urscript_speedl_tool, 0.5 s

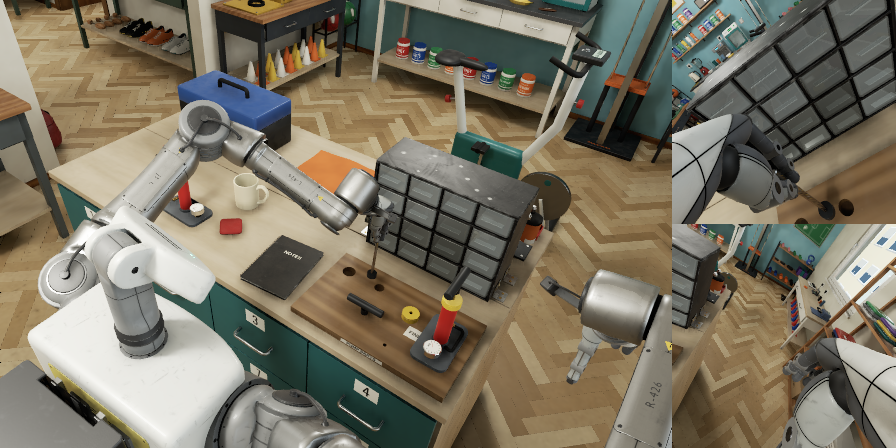R 456 663 495, 0 100 0, 81 0 58, 104, tips 9 -10 133, 25 112 135, 7 113 135, -11 113 131. L 153 829 959, 1 100 1, -50 1 -86, 0, tips 18 -45 135, 26 -57 136, 7 -54 135, -11 -44 65. Base. Camera 1026, 4 64 77, 100 -6 0

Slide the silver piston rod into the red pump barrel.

speedl(in_tool([0.001, 0.000, 0.000, 0.00, 0.00, 0.00]), a=5) # right
rq_move(0) # right
set_thumb([0.000, 0.000, 0.000]) # right
set_index([0.000, 0.000, 0.000]) # right
set_middle([0.000, 0.000, 0.000]) # right
set_ring([0.000, 0.000, 0.000]) # right
speedl(in_tool([-0.194, 0.007, -0.080, 0.01, 0.01, -0.13]), a=5) # left
rq_move(255) # left
set_thumb([0.000, 0.000, 0.000]) # left
set_index([0.000, 0.000, 0.000]) # left
set_middle([0.000, 0.000, 0.000]) # left
set_ring([0.000, 0.000, -0.002]) # left
set_base([0.000, 0.000, 0.000])
